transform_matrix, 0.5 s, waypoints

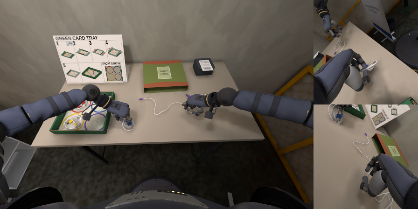R 490 -180 878, 0 0 -100, 62 78 0, 6, tips 17 32 106, 18 62 108, 7 43 74, -10 40 66, -21 39 59. L 450 170 852, -1 -5 -100, 17 98 -5, 0, tips 17 -38 106, 19 -53 108, 7 -45 63, -10 -42 57, -22 -41 51. Base. Head 0 54. Camera 123 0 1460, 58 0 -81, 0 -100 0
right matrix: -0.781 0.625 -0.002 0.490 0.625 0.781 0.004 -0.180 0.004 0.002 -1.000 0.878; gripper: 0.006; thumb: 0.017 0.032 0.106; index: 0.018 0.062 0.108; middle: 0.007 0.043 0.074; ring: -0.010 0.040 0.066; little: -0.021 0.039 0.059
left matrix: -0.986 0.169 -0.009 0.450 0.170 0.984 -0.049 0.170 0.001 -0.050 -0.999 0.852; gripper: 0.000; thumb: 0.017 -0.038 0.106; index: 0.019 -0.053 0.108; middle: 0.007 -0.045 0.063; ring: -0.010 -0.042 0.057; little: -0.022 -0.041 0.051
base: 0.000 0.000 0.000
head: 0.000 0.948

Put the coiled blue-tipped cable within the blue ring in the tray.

right matrix: -0.781 0.625 -0.002 0.490 0.625 0.781 0.003 -0.180 0.003 0.002 -1.000 0.878; thumb: 0.017 0.032 0.107
left matrix: -0.937 -0.347 0.031 0.478 -0.348 0.934 -0.078 0.201 -0.002 -0.084 -0.996 0.927; thumb: 0.019 -0.047 0.101; index: 0.021 -0.044 0.103; middle: 0.007 -0.045 0.062; ring: -0.010 -0.043 0.056; little: -0.021 -0.041 0.051
